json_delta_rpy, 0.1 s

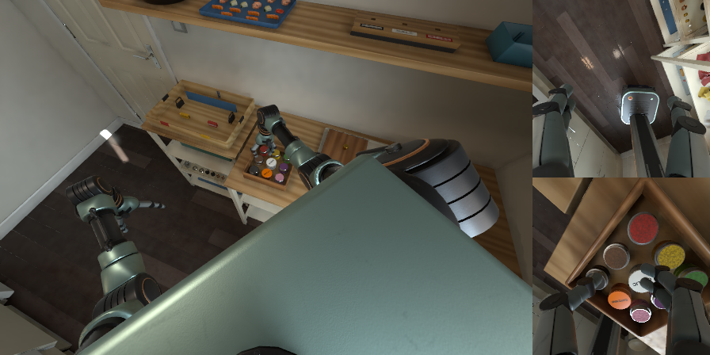R 553 -333 959, 3 11 -99, -20 -97 -11, 53, tips 0 -36 146, 12 34 147, -12 35 147. L 545 238 1006, 0 0 -100, 0 -100 0, 126, tips 0 75 145, 12 -74 147, -12 -74 147. Base. Camera 109 -38 1684, 39 -28 -88, -58 -82 0

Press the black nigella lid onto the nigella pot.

{"right": {"position": {"x": -19.1, "y": -13.9, "z": 1.1}, "rotation": {"roll": -0.4, "pitch": 0.1, "yaw": -0.2}}}
